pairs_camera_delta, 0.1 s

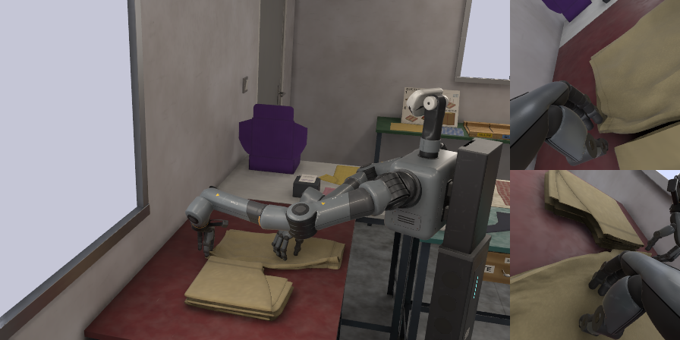R 128 310 1894, -4 95 31, -82 14 -55, 40, tips 17 18 124, 26 75 125, 6 75 125, -15 75 121. L -170 289 1847, -4 95 31, -5 31 -95, 23, tips 17 -27 123, 25 -66 125, 6 -67 124, -14 -66 121. Base. Camera 911, 3 -95 -32

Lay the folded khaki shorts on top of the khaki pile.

R: position x=+0 y=+3 z=+1 rotation rx=+0.0 ry=+0.0 rz=-0.1 grip=+1 thumb thumb_x=+0 thumb_y=+0 thumb_z=+0 index index_x=+0 index_y=+0 index_z=+0 middle middle_x=+0 middle_y=+0 middle_z=+0 ring ring_x=+0 ring_y=-1 ring_z=+0 | L: position x=+7 y=-14 z=-6 rotation rx=-4.9 ry=+1.7 rz=+0.9 grip=+10 thumb thumb_x=+0 thumb_y=+7 thumb_z=+0 index index_x=+0 index_y=-7 index_z=+0 middle middle_x=+0 middle_y=-6 middle_z=+0 ring ring_x=-1 ring_y=-7 ring_z=+0 | base forward=+0 left=+0 turn_left=+0.0
